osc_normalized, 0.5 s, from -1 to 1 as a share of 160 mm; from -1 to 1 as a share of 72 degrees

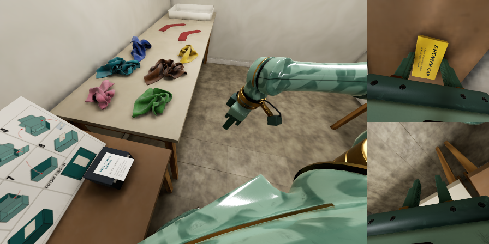R 347 -304 157, 16 7 -98, -41 91 0, 31. L 393 671 19, 1 0 -100, 52 85 0, 54. Base. Head -25 52. Camera 158 -31 527, 56 -26 -79, -42 -91 0

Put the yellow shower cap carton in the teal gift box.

[0.000, 0.000, 0.000, 0.000, 0.000, 0.000, 0.44, -0.007, -0.002, 0.009, 0.000, 0.000, 0.000, 0.14, 0.000, 0.000, 0.000, 0.000, 0.000]
